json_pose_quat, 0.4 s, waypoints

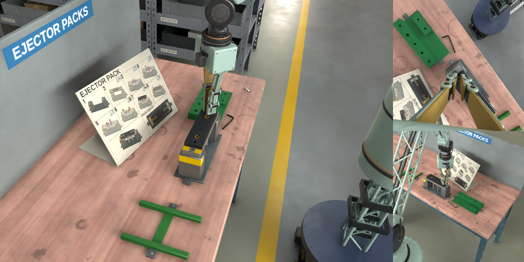R 227 -735 151, 0 0 -100, 72 70 0, 10. Camera 1183 -546 821, -76 -18 -63, -28 96 6
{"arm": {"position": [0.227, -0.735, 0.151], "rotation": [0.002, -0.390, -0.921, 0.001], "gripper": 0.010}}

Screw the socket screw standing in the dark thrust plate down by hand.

{"arm": {"position": [0.227, -0.736, 0.151], "rotation": [0.003, -0.520, -0.854, 0.000], "gripper": 0.025}}
